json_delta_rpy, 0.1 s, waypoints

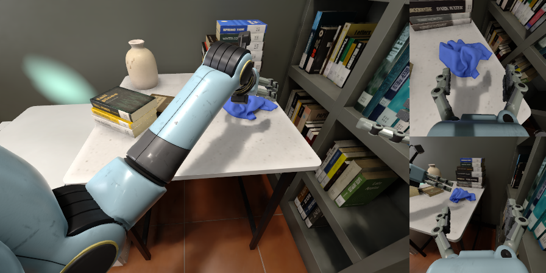R 613 -26 892, 50 86 -7, 87 -49 5, 104. L 587 255 858, 81 13 -58, 27 -95 17, 101. Head 40 41. Camera 139 54 1101, 58 49 -66, 64 -77 0

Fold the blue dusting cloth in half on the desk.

{"right": {"position": {"x": 0.3, "y": 0.0, "z": -0.3}}, "left": {"position": {"x": 14.5, "y": 0.1, "z": -34.5}, "rotation": {"roll": 0.2, "pitch": 0.0, "yaw": 0.5}, "grip": 0.59}}
